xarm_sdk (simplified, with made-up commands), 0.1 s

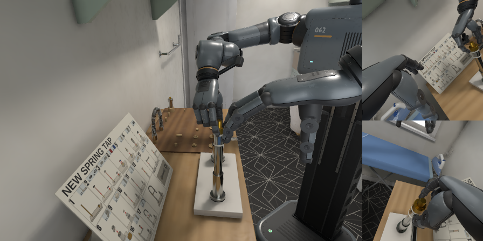R 621 -46 287, -13 18 -97, 84 54 -1, 26, tips 17 17 124, 26 75 125, 6 44 75, -13 40 66. L 717 188 387, 15 -21 -97, -55 79 -26, 96, tips 17 13 122, 29 -106 123, 6 -107 125, -18 -107 121. Base. Camera 983 374 570, -46 -78 -42, -85 53 -6
right.set_servo_cartesian([620.9, -46.0, 286.8, -179.4, -13.0, 122.2])
right.set_gripper_position(228)
right.move_thumb(17.1, 17.2, 123.8)
right.move_index(26.1, 74.8, 124.6)
right.move_middle(5.6, 43.9, 75.0)
right.move_ring(-13.1, 40.5, 66.5)
left.set_servo_cartesian([717.1, 188.2, 386.7, -164.8, 0.2, -145.4])
left.set_gripper_position(850)
left.move_thumb(16.9, 12.7, 121.9)
left.move_index(29.1, -106.0, 123.5)
left.move_middle(5.6, -106.9, 124.6)
left.move_ring(-18.0, -107.0, 121.0)
base.move(0.0, 0.0, 0.0)

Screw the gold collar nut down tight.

right.set_servo_cartesian([623.3, -43.7, 288.5, -179.3, -13.3, 144.5])
right.set_gripper_position(229)
right.move_thumb(17.2, 17.2, 123.9)
right.move_index(26.2, 74.9, 125.1)
right.move_middle(5.6, 44.0, 74.4)
right.move_ring(-13.3, 40.6, 66.0)
left.set_servo_cartesian([717.2, 188.4, 386.5, -164.9, 0.2, -145.4])
